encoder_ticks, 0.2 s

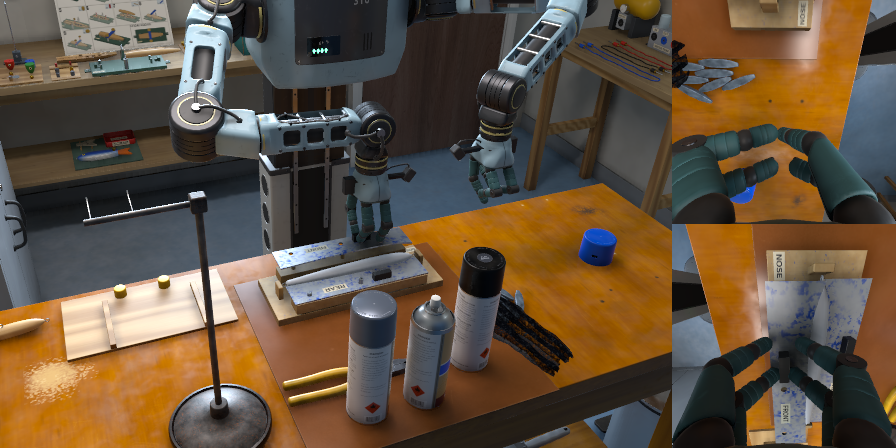R joints 62 27 -86 111 60 -92 83, 376 -43 86, 5 -3 -100, 100 0 5, 23, tips 19 -19 131, 19 19 131, -19 12 130, -19 -11 129. L joints 108 51 -126 120 -91 66 -115, 401 199 130, 0 0 -100, -100 0 0, 0, tips 1 0 132, 19 -13 106, -19 -13 105, -19 13 106. Torso joints 849. Base. Camera 1375 -523 824, -77 32 -55, 37 93 2
2754,2357,1068,3309,2733,1005,2989,23,19,-19,131,19,19,131,-19,12,130,-19,-11,129,3272,2634,615,3410,1007,2794,743,0,1,0,132,19,-13,106,-19,-13,105,-19,13,106,849,0,0,2048

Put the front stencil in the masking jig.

2746,2348,1061,3295,2721,1017,2988,23,19,-19,131,19,19,131,-19,-1,124,-19,1,123,3271,2634,615,3410,1007,2793,743,0,1,-1,132,19,-13,106,-19,-13,106,-19,12,106,849,0,0,2048
